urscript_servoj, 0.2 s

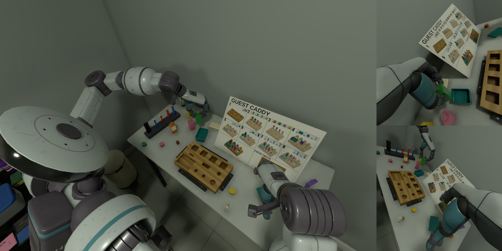R joints 38 69 40 126 99 -99 -1, 493 -453 1034, 0 1 -100, 83 56 0, 119, tips 21 -14 152, 30 130 154, 6 130 155. L joints 135 41 -87 113 79 -63 33, 718 -2 965, 1 1 -100, -73 69 0, 29, tips 22 -31 153, 34 -80 154, 9 -81 154. Torso joints 277. Camera 221 -454 1634, 45 50 -74, 63 -76 -13
servoj([0.6661, 1.2065, 0.7019, 2.2033, 1.7197, -1.7238, -0.0204]) # right
rq_move(0) # right
set_thumb([0.021, -0.014, 0.152]) # right
set_index([0.030, 0.130, 0.154]) # right
set_middle([0.006, 0.130, 0.155]) # right
servoj([2.3536, 0.7157, -1.5267, 1.9715, 1.3816, -1.1059, 0.5728]) # left
rq_move(194) # left
set_thumb([0.022, -0.031, 0.153]) # left
set_index([0.034, -0.080, 0.154]) # left
set_middle([0.009, -0.081, 0.154]) # left
set_torso([0.277])

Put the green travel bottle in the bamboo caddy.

servoj([2.2924, 0.6995, -1.4638, 1.9108, 1.6476, -1.0510, 0.0665]) # left
rq_move(226) # left
set_thumb([0.024, -0.048, 0.149]) # left
set_index([0.032, -0.071, 0.152]) # left
set_middle([0.008, -0.071, 0.151]) # left
